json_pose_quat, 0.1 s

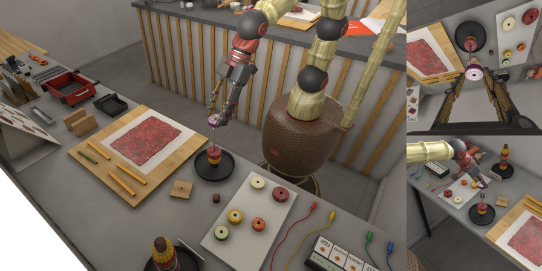R 618 17 266, 47 1 -88, -1 100 0, 49. Base. Camera 1024 493 759, -43 -59 -68, -78 62 -4
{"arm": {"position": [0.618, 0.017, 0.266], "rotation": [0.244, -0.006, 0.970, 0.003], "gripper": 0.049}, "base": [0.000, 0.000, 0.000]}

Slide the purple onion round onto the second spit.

{"arm": {"position": [0.616, 0.005, 0.259], "rotation": [0.243, -0.005, 0.970, -0.001], "gripper": 0.047}}
